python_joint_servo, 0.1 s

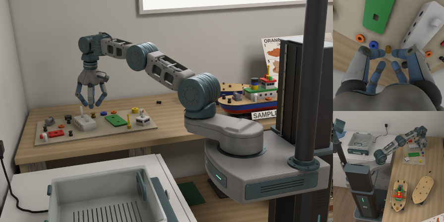R joints 56 -4 60 31 0 82 -44, 502 -579 77, 7 -9 -99, 99 -13 8, 30, tips 0 -25 158, 25 0 158, 0 24 157, -24 0 158. Torso joints 576. Base. Camera 548 1013 557, -22 -92 -32, -97 25 -4
arm.servo_j([0.970, -0.067, 1.046, 0.550, 0.005, 1.429, -0.776])
arm.gripper.move(0.030)
arm.move_thumb(0.000, -0.025, 0.158)
arm.move_index(0.025, 0.000, 0.158)
arm.move_middle(0.000, 0.024, 0.157)
arm.move_ring(-0.024, 0.000, 0.158)
torso.move(0.576)
base.move(0.000, 0.000, 0.000)

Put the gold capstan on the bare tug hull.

arm.servo_j([0.970, -0.066, 1.075, 0.585, 0.011, 1.382, -0.781])
arm.gripper.move(0.031)
arm.move_middle(0.000, 0.025, 0.158)
arm.move_ring(-0.025, 0.000, 0.158)
